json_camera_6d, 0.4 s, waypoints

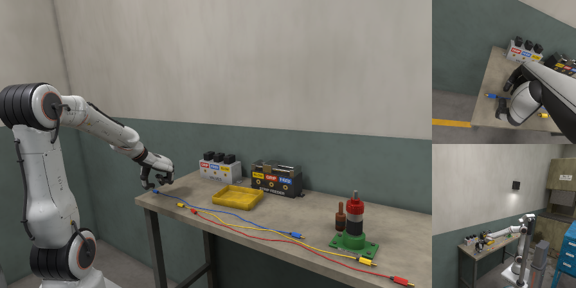R -243 181 1244, -7 90 44, 81 -20 54, 11, tips 24 43 155, 25 89 157, 9 62 106, -14 57 94, -30 56 85. Base. Camera 1355, -8 -97 -24
{"arm": {"position": [-0.243, 0.181, 1.244], "rotation": [-0.575, -0.395, 0.716, 0.815, -0.203, 0.543], "gripper": 0.011, "thumb": [0.024, 0.043, 0.155], "index": [0.025, 0.089, 0.157], "middle": [0.009, 0.062, 0.106], "ring": [-0.014, 0.057, 0.094], "little": [-0.030, 0.056, 0.085]}, "base": [0.000, 0.000, 0.000]}

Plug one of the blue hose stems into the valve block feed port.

{"arm": {"position": [-0.255, 0.200, 1.267], "rotation": [-0.574, -0.394, 0.718, 0.816, -0.194, 0.545], "gripper": 0.011, "thumb": [0.024, 0.043, 0.155], "index": [0.025, 0.089, 0.157], "middle": [0.008, 0.062, 0.105], "ring": [-0.014, 0.058, 0.094], "little": [-0.030, 0.055, 0.085]}, "base": [0.000, 0.000, 0.000]}
